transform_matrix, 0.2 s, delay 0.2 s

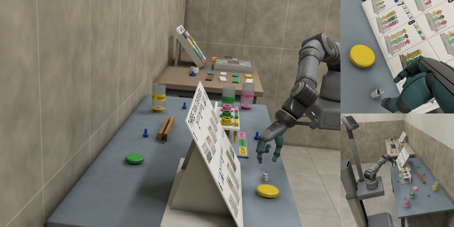R 420 524 67, 0 -1 -100, 92 39 0, 22, tips 13 15 105, 13 63 106, 5 37 62. Base. Camera 683 1686 539, 3 -96 -29, -100 -5 6
matrix: -0.394 0.919 0.000 0.420 0.919 0.394 -0.007 0.524 -0.006 -0.003 -1.000 0.067; gripper: 0.022; thumb: 0.013 0.015 0.105; index: 0.013 0.063 0.106; middle: 0.005 0.037 0.062
base: 0.000 0.000 0.000

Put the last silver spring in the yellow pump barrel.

matrix: -0.415 0.910 0.003 0.420 0.910 0.415 0.001 0.527 0.000 0.003 -1.000 0.046; thumb: 0.013 0.015 0.104; index: 0.013 0.063 0.105
